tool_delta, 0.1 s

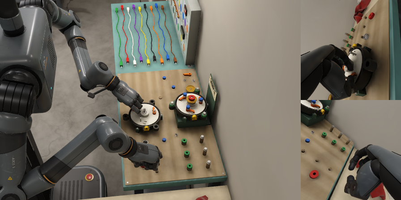R -4 1032 645, 0 100 0, 99 0 11, 4, tips 18 32 108, 25 61 109, 6 44 75, -13 40 66. L -49 1103 958, 43 89 15, -70 22 69, 2, tips 17 -33 108, 25 -59 109, 6 -44 71, -13 -40 63. Base. Camera 1148, 1 74 67, 100 -1 0

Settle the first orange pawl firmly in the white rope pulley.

R500500500500500500501t500499500i500499500m500500500r500500500 L497499494500500500501t500501500i500499500m500500500r500500500 B500500500
